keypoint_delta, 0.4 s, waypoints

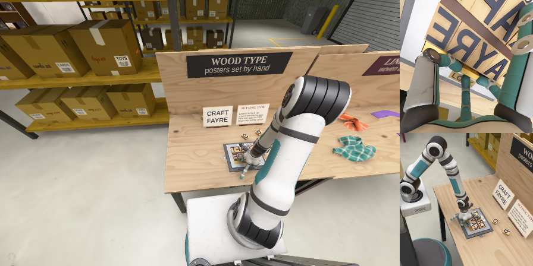R 320 814 423, 0 99 13, 97 3 -23, 23, tips 0 -26 131, 112 -36 130, 16 23 132, -4 3 130, -115 -37 127. Base. Camera 835, 0 77 64, 100 0 0

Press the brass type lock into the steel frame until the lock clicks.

R500496501513500495484499502t500511494i500500500m495492497r505497496l499499499 B500500500
